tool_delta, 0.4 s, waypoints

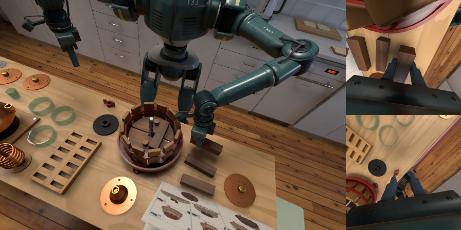R -337 409 539, -3 100 0, -54 -1 84, 34. L 176 567 306, 18 98 -10, 44 1 90, 33. Base. Camera 653, 9 80 60, 99 -11 0

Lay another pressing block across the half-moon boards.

R500500500501499499500 L511491400509500546467 B500500500
